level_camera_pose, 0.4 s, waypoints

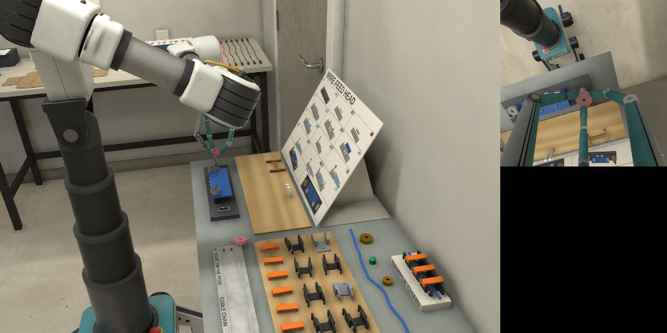R -139 631 1246, 0 100 1, 64 -1 77, 27, tips 0 -18 199, 17 11 199, -18 10 199. Camera 715, -3 49 87, 100 5 0
R465658561500600501564499577027t500500500i500500500m500500500

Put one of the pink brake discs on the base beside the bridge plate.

R465660561500600501564499577013t500513496i482491494m519490493
